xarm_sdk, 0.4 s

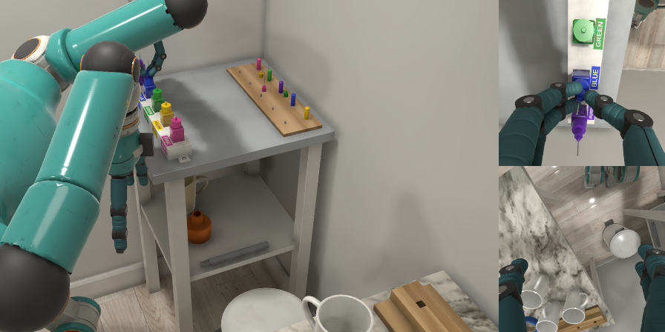R 331 -184 241, 0 0 -100, 0 100 0, 126, tips 0 -75 146, 12 74 147, -12 74 147. L 253 500 107, 1 0 -100, -91 -41 0, 2, tips 0 11 145, 12 -8 146, -12 -9 147. Base. Camera 504 -875 847, 1 80 -60, 100 0 2
right.set_servo_cartesian([331.0, -184.3, 240.8, 180.0, 0.0, -180.0])
right.set_gripper_position(850)
right.move_thumb(0.0, -74.9, 145.6)
right.move_index(11.5, 73.6, 146.7)
right.move_middle(-11.5, 73.6, 146.7)
left.set_servo_cartesian([253.1, 500.3, 107.5, -179.7, -0.3, -65.6])
left.set_gripper_position(14)
left.move_thumb(0.0, 11.1, 145.2)
left.move_index(11.5, -7.5, 145.8)
left.move_middle(-11.5, -8.5, 146.7)
base.move(0.0, 0.0, 0.0)

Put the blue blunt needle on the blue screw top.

left.set_servo_cartesian([253.2, 500.3, 105.0, -179.7, -0.4, -65.6])
left.set_gripper_position(0)
left.move_thumb(0.0, 7.3, 144.0)
left.move_index(11.5, -5.5, 145.8)
left.move_middle(-11.5, -2.5, 143.7)
base.move(-0.1, 0.0, 0.0)
